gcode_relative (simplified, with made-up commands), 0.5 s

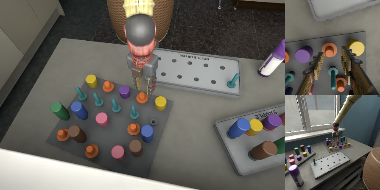R 576 246 104, 1 1 -100, 10 100 1, 43. Base. Camera 932 406 711, -46 -22 -86, -37 93 -4

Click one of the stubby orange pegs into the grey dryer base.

G91 G1 X4.4 Y-8.6 Z-8.1 A0.1 B0.3 C0.0 S42.6
